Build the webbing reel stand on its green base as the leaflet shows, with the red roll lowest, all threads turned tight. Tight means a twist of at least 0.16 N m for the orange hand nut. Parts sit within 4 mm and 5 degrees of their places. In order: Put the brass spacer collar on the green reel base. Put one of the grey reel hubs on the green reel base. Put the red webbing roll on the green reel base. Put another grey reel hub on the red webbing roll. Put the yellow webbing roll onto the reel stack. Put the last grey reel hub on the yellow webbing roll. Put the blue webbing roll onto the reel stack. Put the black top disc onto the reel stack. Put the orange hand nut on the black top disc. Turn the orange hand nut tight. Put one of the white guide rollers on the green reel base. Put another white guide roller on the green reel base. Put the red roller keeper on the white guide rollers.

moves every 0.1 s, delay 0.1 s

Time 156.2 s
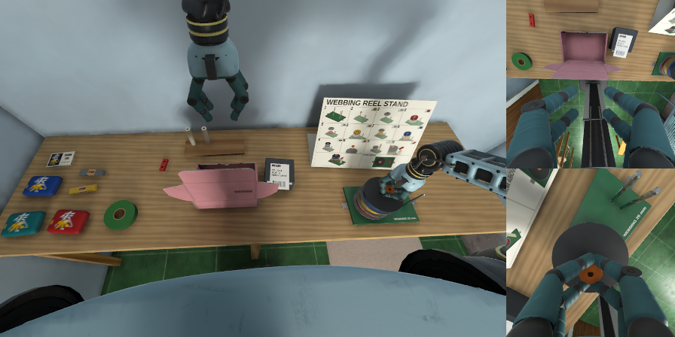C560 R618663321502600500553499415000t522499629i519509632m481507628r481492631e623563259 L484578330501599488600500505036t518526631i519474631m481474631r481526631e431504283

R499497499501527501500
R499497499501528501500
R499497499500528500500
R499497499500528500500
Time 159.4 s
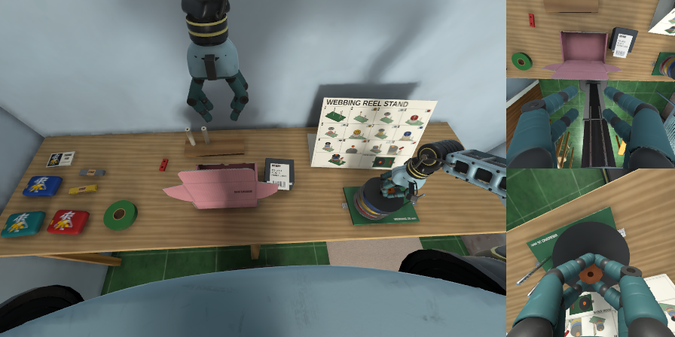C560 R618663321501600500407501536000t522499629i519509632m481507628r481492631e623563258 L484578329500599488600500505036t518526631i519474631m481474631r481526631e430504283

R499497498501528499500
R499497498501528499500
R499497498501528500500
R499497498501526500500
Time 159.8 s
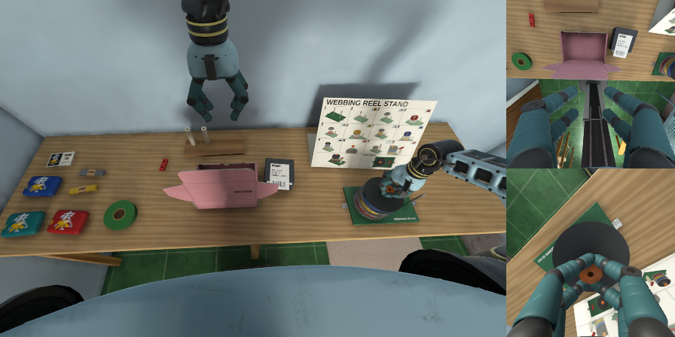C560 R618663321501600500423501564000t522499629i519509632m481507628r481492631e623564258 L484578329501599488600500505036t518526631i519474631m481474631r481526631e430504283

R498497498501518499500
R498497498501510499500
hold
hold
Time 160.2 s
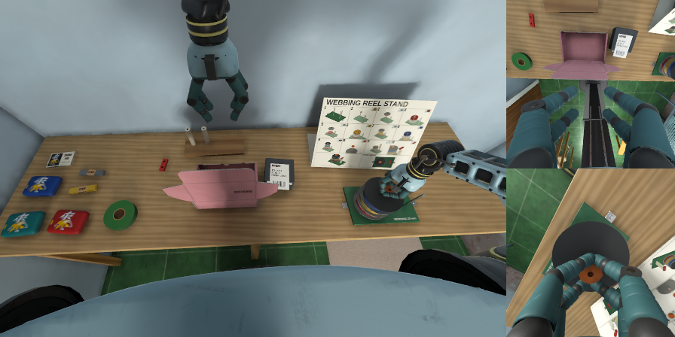C560 R618663321501600500440500580000t522499629i519509632m481507628r481492631e623563258 L484578329500599488600500505036t518526631i519474631m481474631r481526631e430504283

hold
R498499498t497511494i500473484
Rt497504497i500481489m500491495r500515491
Rt498491501i500498496m500504501r500499498
Rt498481502i500510499m500513503r500488500
Rt498480502i500512499m500515503r500487500
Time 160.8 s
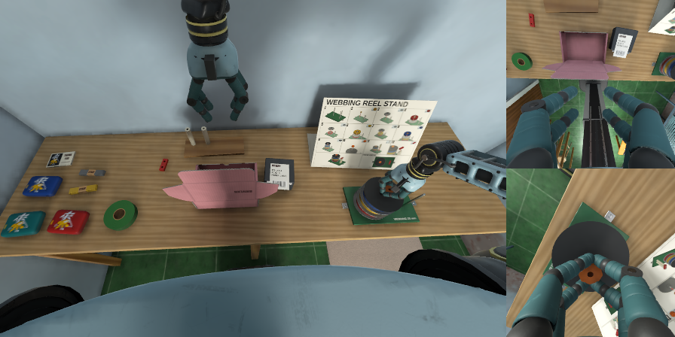C560 R618664321501600500441500581000t522498629i519510632m481507628r481491631e623564258 L484578329501599488600500505036t518526631i519474631m481474631r481526631e430504283

Rt498481502i500513500m500517503r500486500
Rt498491501i500511500m500514502r500492500
R499499499t499499500i500503500m500505500r500498500
R500499499500498500500t499503500i500499500m500499500
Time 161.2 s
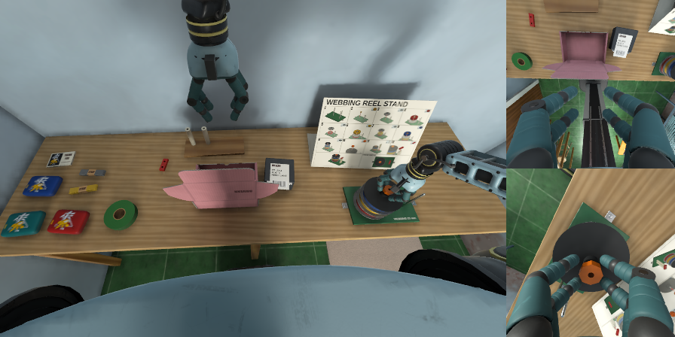C560 R618663321501600501441500581030t519476631i519522631m481523631r481478631e623564258 L484578330501599488600500505036t518526631i519474631m481474631r481526631e431504284

R500499499500492500500
R500499499500481500500m500497500
R499499499500463499500
R499499499500447499500
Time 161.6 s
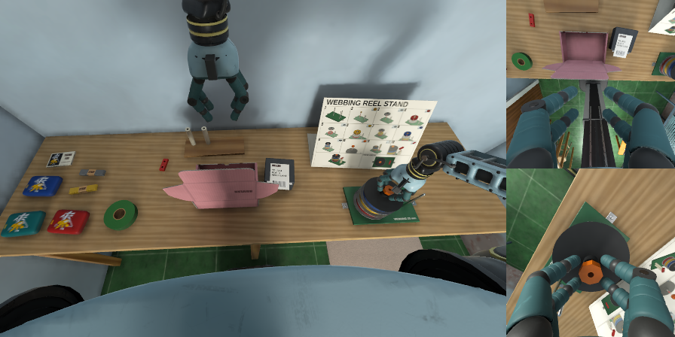C560 R619663321501600500434500575027t518479631i519521631m481522631r481478631e623563258 L484578330500599488600500505036t518526631i519474631m481474631r481526631e431504283

R498499499500435499500
R499499499499431499500
R499499499499429499500
R499499499499428499500
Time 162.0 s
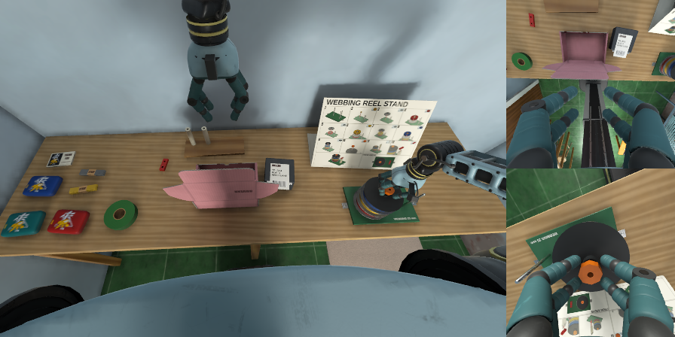C560 R619663321501600501402501520026t518479631i519521631m481521631r481478631e623563258 L484578330501599488600500505036t518526631i519474631m481474631r481526631e431504284

R499499499499428499500
R499498498499428499500
R499498498499428500500
R499499498500428500500
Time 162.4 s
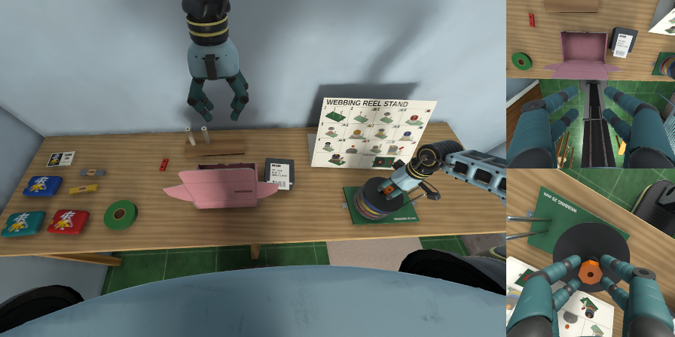C560 R619663321502600500418501442026t518479631i519521631m481521631r481478631e623564258 L484578330501599488600500505036t518526631i519474631m481474631r481526631e431504284

R499499499500428500500
R499499499500429499500
R499499499500429499500e500497502
R499499499499429499500
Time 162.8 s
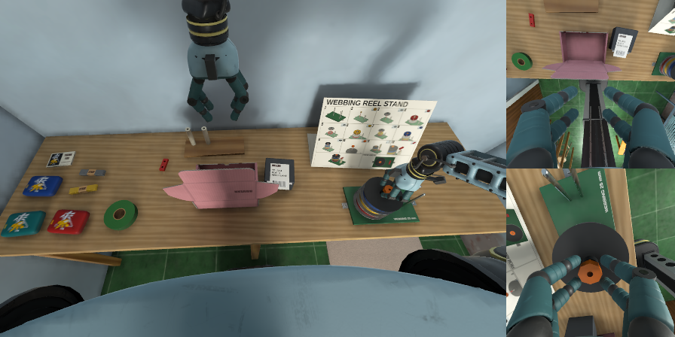C560 R619663321501600501486501401026t518479631i519521631m481521631r481478631e623563258 L484578330501599488600500505036t518526631i519474631m481474631r481526631e431504284

R499499499499428499500
R499499499499428499500
R499499498499428500500
R499499498500428500500
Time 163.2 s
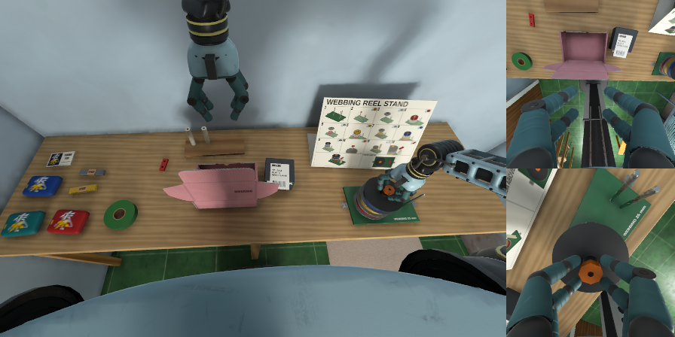C560 R619663321502600500563499422026t518479631i519521631m481521631r481478631e623563259 L484578330501599488600500505036t518526631i519474631m481474631r481526631e431504284

R499499498500428500500
R499499499500428499500
R499499499499428499500
R499499499499429499500
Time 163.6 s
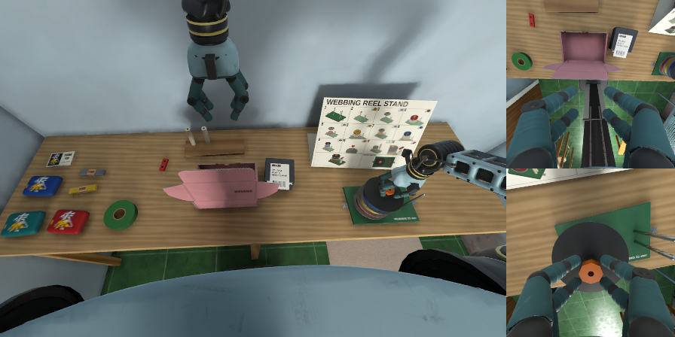C560 R618663321501600501600499492026t518479631i519521631m481521631r481478631e623562259 L484578330501599488600500505036t518526631i519474631m481474631r481526631e431504284

R499499499499429499500
R499499499499428500500t500504500i500496500m500495500r500504500
R499499499499428500500
R499499499499431500500t500504500i500496500m500495500r500504500
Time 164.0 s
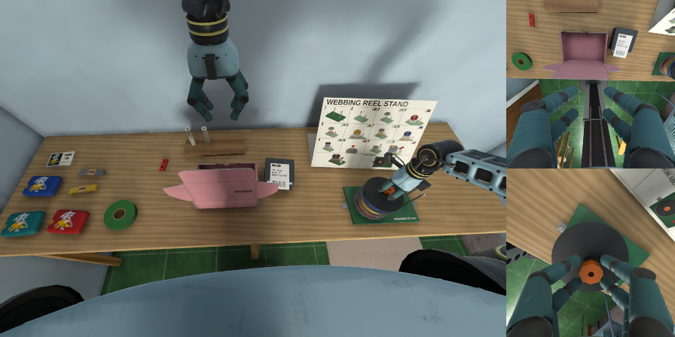C560 R618663321502600500574499567025t518480631i519521631m481521631r481479631e623563259 L484578330501599488600500505036t518526631i519474631m481474631r481526631e431504284

R499499499500443500500t500504500i500496500m500495500r500504500
R499499499500458500500t500504500i500496500m500495500r500504500
R499499499500475500500t500504500i500496500m500495500r500504500
R499499499t500499500i500496500m500495500r500504500
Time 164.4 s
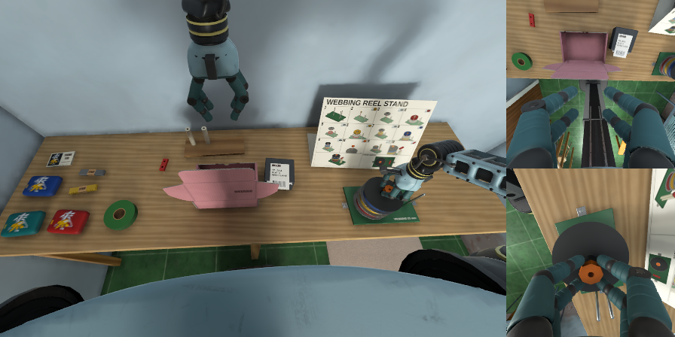C560 R619663321501600500520499598016t518484631i519516631m481515631r481483631e623563259 L484578330501599488600500505036t518526631i519474631m481474631r481526631e431504284

Rt500499500i500496500m500494500r500504500
Ri500495500r500504500
Ri500495500m500493499r500505500
Ri500494500m500492499r500505500
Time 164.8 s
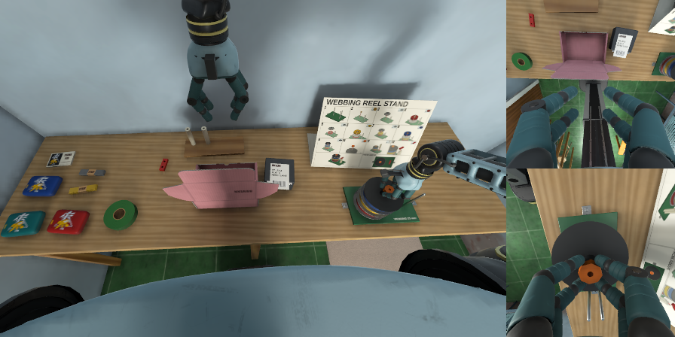C560 R619663321501600500504500600013t519484631i519513631m481512632r481487631e623563259 L484578330501599488600500505036t518526631i519474631m481474631r481526631e431504283

R498499498500505500500i500494500r500506500
R498500498500513500500i500493499r500507499
R498500497500521500500i500492499r500508499
R498500497500526500500t500504498i500491496m500489495r500509496
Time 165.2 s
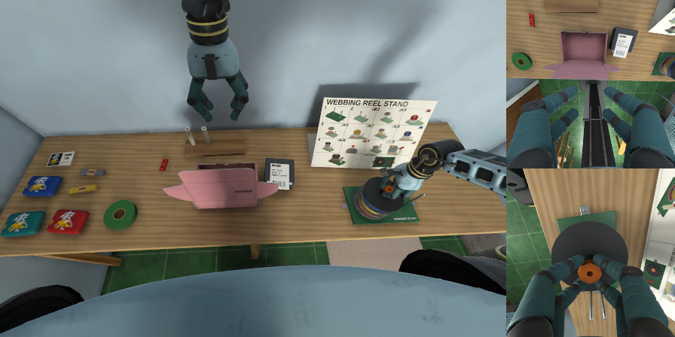C560 R619663321501600500512499599011t519484631i519511633m481511633r481489633e623563259 L484578330501599488600500505036t518526631i519474631m481474631r481526631e431504283

R498500498500528500500t500510496i500482491m500481490r500517491
R498500498500528500500t500516493i500474484m500472484r500525485
R498499498501528500500t500515494i500473484m500472484r500526485
R498499498501528500500i500474485
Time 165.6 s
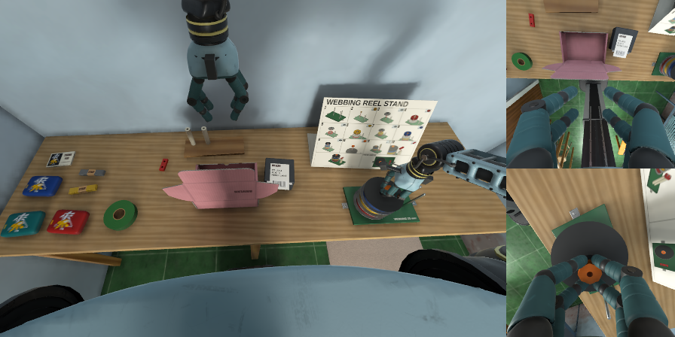C560 R619663321501600500541499591003t519489629i519508631m481508632r481491631e623563259 L484578330500599488600500505036t518526631i519474631m481474631r481526631e430504283

R498499497501528500500i500475486
R498499498500528500500
R498499498500529500500
R498499498500529501500
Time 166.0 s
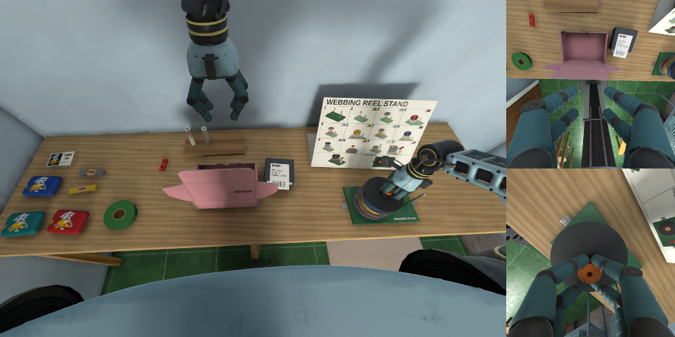C560 R619663321502600500567498574002t520490629i519508631m481507631r481491631e623563259 L484578330501599488600500505036t518526631i519474631m481474631r481526631e430504283

R498499498501529501500
R498498498501528500500
R498498498500528500500
R498498498500528500500
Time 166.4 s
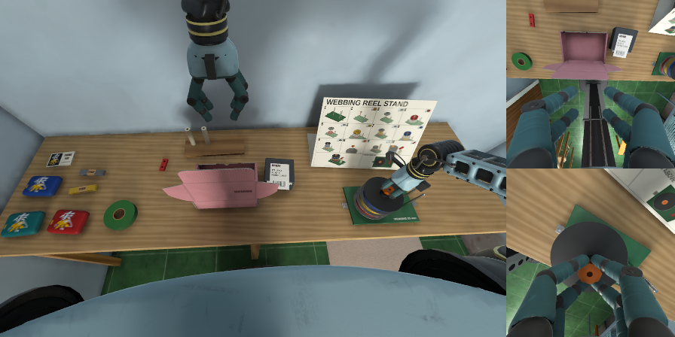C560 R619663321502600501587498550002t520490629i519508631m481507631r481491631e623563258 L484578330500599488600500505036t518526631i519474631m481474631r481526631e430504283

R498499498500528500500
R498498498501528500500
R498498498501528500500
R498498498501529501500
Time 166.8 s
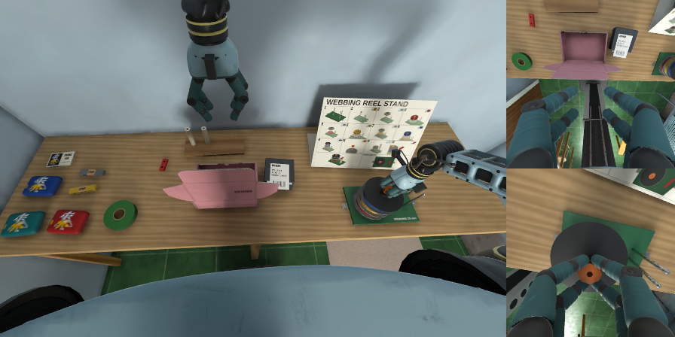C560 R619663321502600500598498521002t520490629i519508631m481507631r481491631e623563258 L484578330500599488600500505036t518526631i519474631m481474631r481526631e430504283

R498498499501529501500
R498498499501529500500
R497498499501528500500
R497498499501528500500
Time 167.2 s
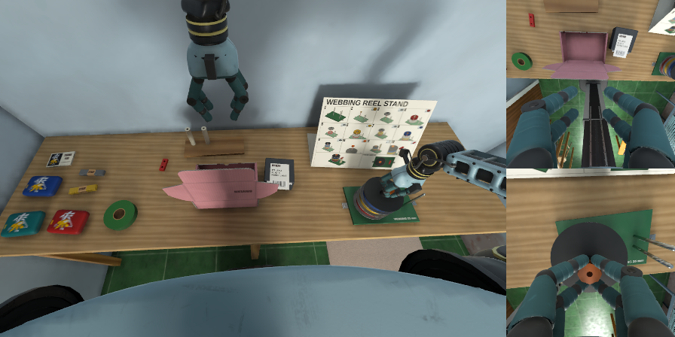C560 R619663321501600500599499489002t520490629i519508631m481507631r481491631e623563258 L484578330500599488600500505036t518526631i519474631m481474631r481526631e430504283

R498498499501528500500
R498498499500528500500
R498498499500528500500
R498498499501528500500
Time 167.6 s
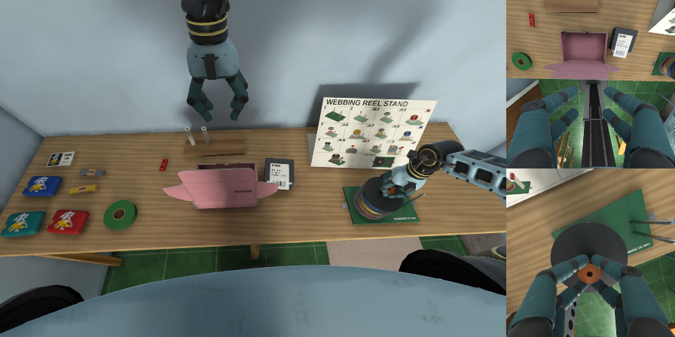C560 R618663321501600500593499462002t520490629i519508631m481507631r481491631e623563258 L484578330500599488600500505036t518526631i519474631m481474631r481526631e430504283

R498498499501528500500
R498498499501528500500
R498498499501528500500
R498498500501528500500
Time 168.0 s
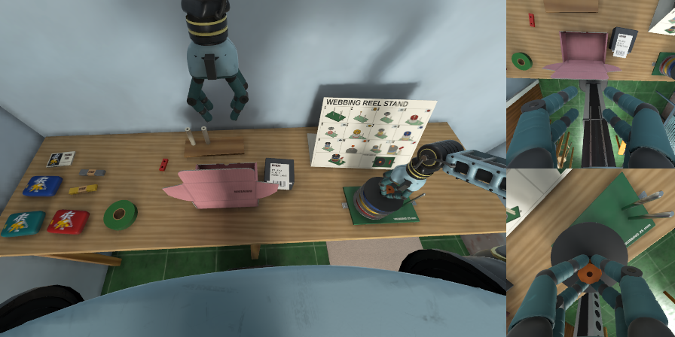C560 R618663321501600500574499433002t520490629i519508631m481507631r481491631e623563258 L484578330501599488600500505036t518526631i519474631m481474631r481526631e430504283

R498498500501528500500
R498498500501528500500
R498498500501528500500
R499498500501528500500e500497502
